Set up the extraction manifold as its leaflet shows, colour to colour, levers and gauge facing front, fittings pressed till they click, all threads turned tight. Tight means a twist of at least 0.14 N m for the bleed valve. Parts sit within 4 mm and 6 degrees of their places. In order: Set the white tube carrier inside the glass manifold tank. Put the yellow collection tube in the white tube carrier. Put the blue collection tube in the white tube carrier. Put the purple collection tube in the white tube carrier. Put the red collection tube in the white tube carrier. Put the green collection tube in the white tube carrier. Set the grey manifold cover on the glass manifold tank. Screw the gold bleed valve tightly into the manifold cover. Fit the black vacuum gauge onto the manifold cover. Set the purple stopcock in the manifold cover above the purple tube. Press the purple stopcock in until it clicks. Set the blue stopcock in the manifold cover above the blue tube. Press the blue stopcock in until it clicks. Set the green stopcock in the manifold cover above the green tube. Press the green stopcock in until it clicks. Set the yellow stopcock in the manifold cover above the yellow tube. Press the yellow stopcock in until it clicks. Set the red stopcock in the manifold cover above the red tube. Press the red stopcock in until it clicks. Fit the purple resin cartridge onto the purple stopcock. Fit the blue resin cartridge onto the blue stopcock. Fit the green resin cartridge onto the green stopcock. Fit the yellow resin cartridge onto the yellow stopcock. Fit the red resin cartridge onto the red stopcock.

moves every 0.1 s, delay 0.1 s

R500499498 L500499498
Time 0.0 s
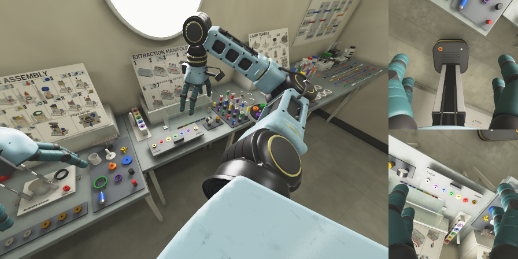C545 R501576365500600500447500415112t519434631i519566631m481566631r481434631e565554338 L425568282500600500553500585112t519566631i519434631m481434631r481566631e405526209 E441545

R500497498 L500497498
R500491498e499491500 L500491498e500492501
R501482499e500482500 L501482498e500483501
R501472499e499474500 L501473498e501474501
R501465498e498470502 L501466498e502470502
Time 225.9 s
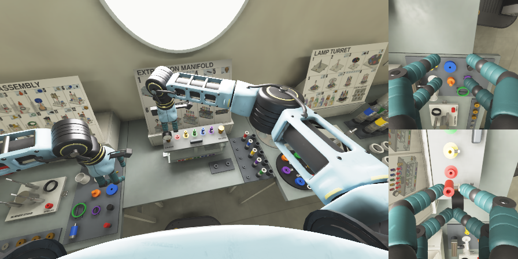C554 R475621339500600500518500402016t519483630i519516631m481505628r481494628e545562308 L433623293500600500520500402032t519524631i519476631m481476631r481523631e373546250 E495555

hold
Rm500505502r500494502
Rm500508503r500492503
hold
Rm500508503r500492503
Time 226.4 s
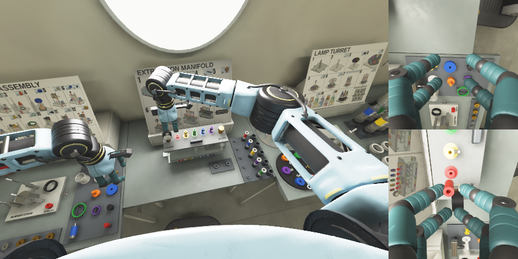C554 R475621339500600500518500402016t519483630i519516631m481510630r481489630e546562308 L433623293500600500520500402032t519524631i519476631m481476631r481523631e373546250 E495555

Rm500508502r500492502
Rm500508502r500492502
Rm500508502r500492502
Rm500508502r500492502
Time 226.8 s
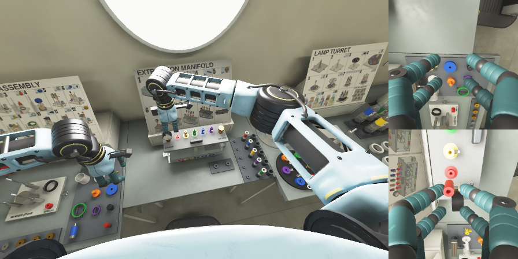C554 R475621339500600500518500402016t519483630i519516631m481518633r481481633e546562308 L433623293500600500520500402032t519524631i519476631m481476631r481523631e373546250 E495555

hold
hold
R501500499m500518500r500484499
R501502499m500518500r500484499
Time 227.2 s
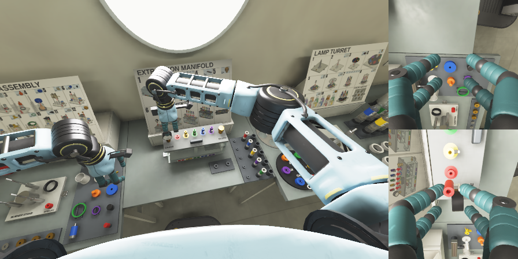C554 R475621339500600500518500402016t519483630i519516631m481525634r481474634e546562308 L433623293500600500520500402032t519524631i519476631m481476631r481523631e373546250 E495555

R501507499m500518499r500484499
R501513499m500516497r500484497
R502520499m500514497
R501525499
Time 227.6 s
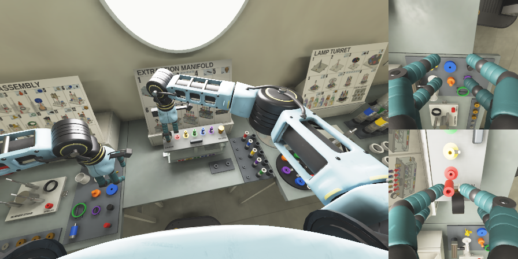C554 R475624339500600500518500402016t519483630i519516631m481546633r481454632e545562308 L433623293500600500520500402032t519524631i519476631m481476631r481523631e373546250 E495555

R501523498
R501518498
R501511498
hold
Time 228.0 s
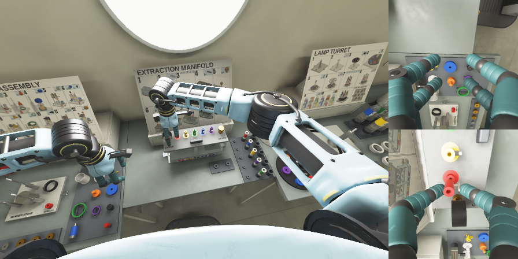C554 R475631339500600500518500402016t519483630i519516631m481553631r481449631e544566307 L433623293500600500520500402032t519524631i519476631m481476631r481523631e373546250 E495555

hold
hold
hold
R501503499500500498500
R501507499500499497500
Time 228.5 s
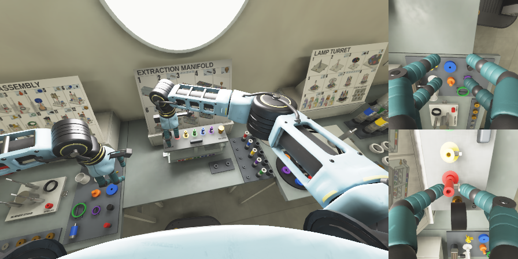C554 R475632339500600500518500402016t519483630i519516631m481554631r481449631e544566307 L433623293500600500520500402032t519524631i519476631m481476631r481523631e373546250 E495555

R501509498
R501509498
R501506498
hold
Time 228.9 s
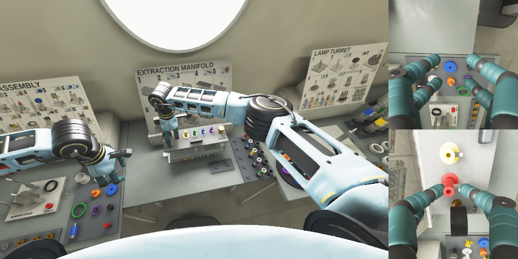C554 R475634339503600500519499402016t519483630i519516631m481554631r481449631e542567306 L433623293500600500520500402032t519524631i519476631m481476631r481523631e373546250 E495555

hold
hold
hold
R501500499t500506498i500490497
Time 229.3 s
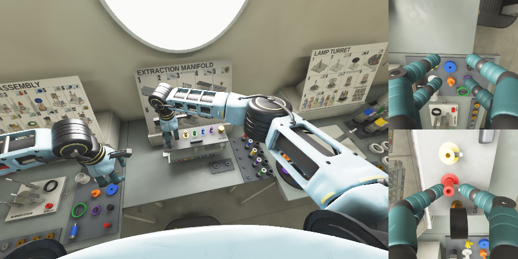C554 R475635339503600500519499402016t519483630i519516631m481554631r481449631e542567306 L433623293500600500520500402032t519524631i519476631m481476631r481523631e373546250 E495555

Rt499500500i500501500
Rt500498500i500502500m500502500r500498500
R501497499t500496500i500503500m500504500r500496500
R501487499m500501500r500499500
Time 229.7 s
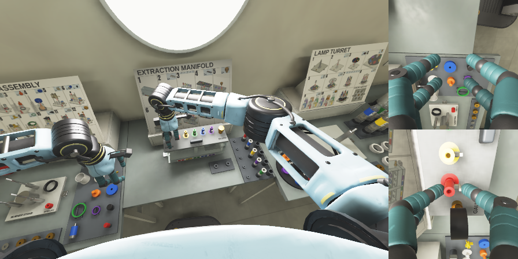C554 R475635339503600500519499402020t518482630i519518631m481554631r481448631e542567306 L433623293500600500520500402032t519524631i519476631m481476631r481523631e373546250 E495555

R501475499m500496500r500503500
R501466499t500488500i500512500m500493500r500508500
R502463499t500488501i500514500m500491500r500510500
R502472499t500490500m500491499r500511500
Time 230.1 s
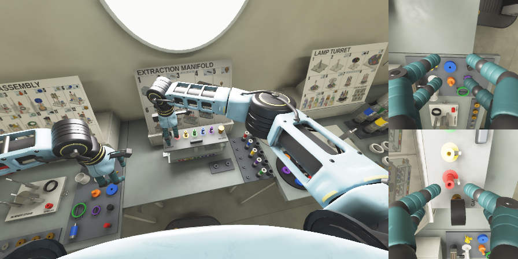C554 R475628339503600500519499402034t519473631i519524631m481551631r481451631e543565307 L433623293500600500520500402032t519524631i519476631m481476631r481523631e373546250 E495555

Rt500495500i500507500m500490500r500511500
Rm500490500r500510500
Rm500490500
Rm500492500
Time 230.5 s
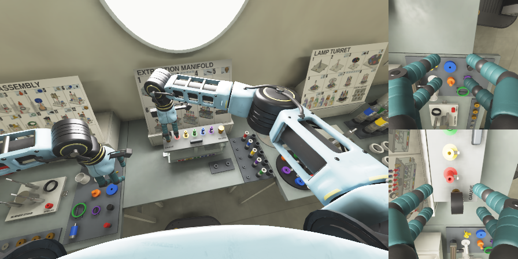C554 R475623339503600500519499402051t519466631i519533631m481540631r481463631e544562307 L433623293500600500520500402032t519524631i519476631m481476631r481523631e373546250 E495555

R501499499
R502499499500500499500t500505500i500495500m500495500r500505500
R506497500501500498500m500495500r500505500
R511495502501500496500t500505500i500495500m500495500r500505500
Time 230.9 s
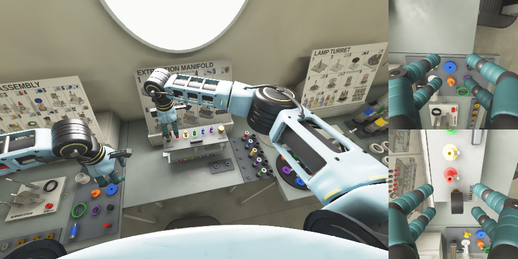C554 R475623339503600500519499402047t519468631i519532631m481533631r481467631e544562307 L433623293500600500520500402032t519524631i519476631m481476631r481523631e373546250 E495555

R515494504502501494500t500505500i500494500m500495500r500505500
R517495505502501493500t500505500i500494500m500495500r500505500
R518499504502501493500t500505500i500494500m500495500r500505500
R517504504502500494500t500505500i500494500m500495500r500505500
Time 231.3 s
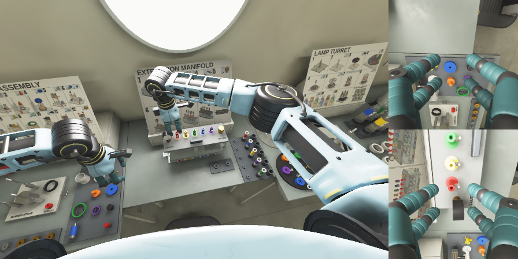C554 R480621340509600501519500402035t519475631i519525631m481528631r481473631e544560308 L433623293500600500520500402032t519524631i519476631m481476631r481523631e373546250 E495555

R514510503501500495500t500504500i500494500m500494500r500505500
R511514502501500496500t500504500i500494500m500494500r500505500
R507516501t500504500i500494500m500494500r500505500
R504515500t500504500i500494500m500494500r500505500
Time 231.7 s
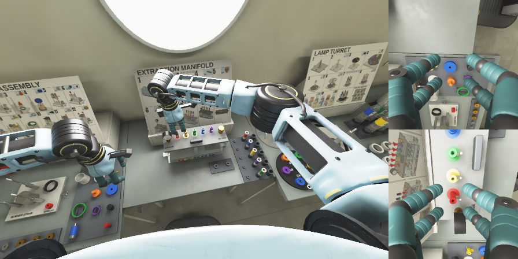C554 R484624342515599503518500402023t519480631i519519631m481522631r481479631e545561308 L433623293500600500520500402032t519524631i519476631m481476631r481523631e373546250 E495555

Rt500504500i500494500m500494500r500505500
R502506499t500504500i500494500m500494500r500505500
Rt500504500i500494500m500494500r500505500
Rt500504500i500494500m500494500r500505500
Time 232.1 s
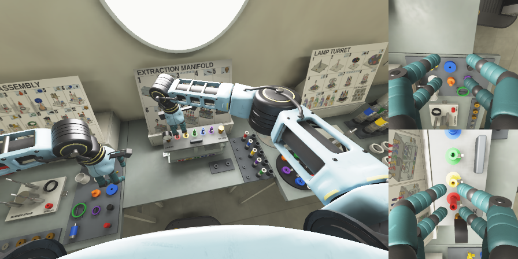C554 R484628342515599503518500402011t519485631i519512631m481515631r481484631e545562307 L433623293500600500520500402032t519524631i519476631m481476631r481523631e373546250 E495555

Rt500504500i500494500m500494500r500505500
Rt500504500i500495500m500494500r500505500
Rt500504500m500494500r500505500
Rt500504500m500495500r500505500
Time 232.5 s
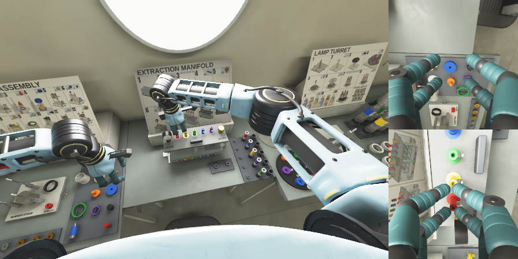C554 R484628342515599503518500402001t519489631i519506632m481509631r481489631e545563307 L433623293500600500520500402032t519524631i519476631m481476631r481523631e373546250 E495555

Rt500505500r500505500
Rt500505500i500499499
Rt500505498i500491496m500491496r500508497
Ri500493497m500493497r500507497
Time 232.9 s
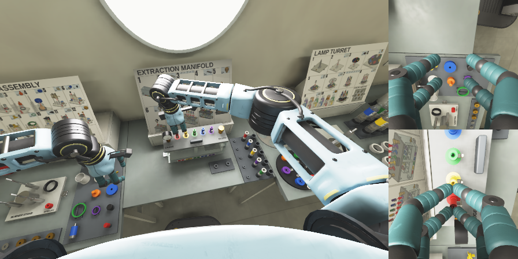C554 R484628342515599503518500402000t519493631i519506632m481506632r481493632e545563308 L433623293500600500520500402032t519524631i519476631m481476631r481523631e373546250 E495555

Rt500503498m500493497
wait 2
R501505499t500503499i500494497m500494497r500506497
R501510498
R501515498
R501516499r500505497
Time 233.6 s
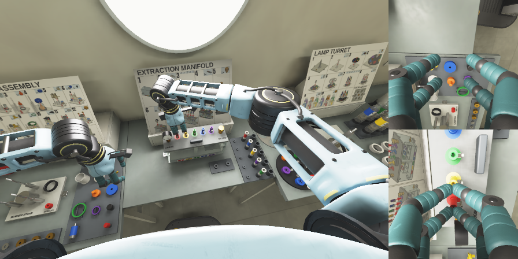C554 R484629342515599503518500402000t519493631i519505632m481505632r481493631e544563307 L433623293500600500520500402032t519524631i519476631m481476631r481523631e373546250 E495555

R501514499t500503498i500492497m500493497
Rm500494498r500505498
Rt500502498
hold
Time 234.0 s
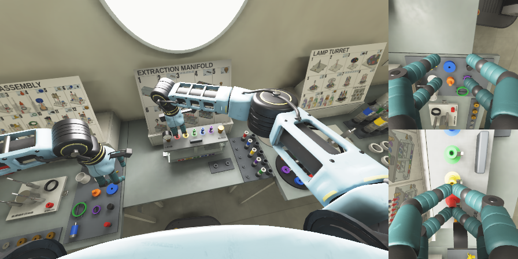C554 R484631343514599503518501402000t519492631i519505631m481504630r481492630e544564308 L432623294500600501520501402032t519524631i519476631m481476631r481523631e373546252 E495555

Rt500503499i500494498r500505499
Rt500503499m500495499
R501510500m500496499
R501502500t500499500i500501499m500501500r500499500
R502493500t500491500i500511500m500511501r500491501
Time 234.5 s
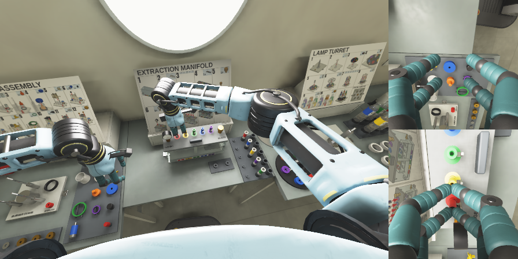C554 R484631343514599503518501402000t519491631i519504632m481505630r481492630e544564308 L432623294500600500520500402032t519524631i519476631m481476631r481523631e373546252 E495555

R505488499t500487500i500518499m500518501r500485501
R512484496i500516500m500518501
R528486490500500501500m500511500
R545492485500501502500i500504500m500504500r500497500
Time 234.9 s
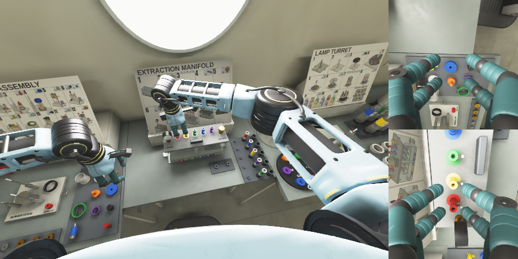C554 R486628341515599503518500402024t519479631i519519631m481520631r481480631e546563307 L433623293501600500520500402032t519524631i519476631m481476631r481523631e374546249 E495555

R560499482499501503500
R569504481499501503500m500499500
R573508480498500503500t500501500r500501500
R575510478498500503500
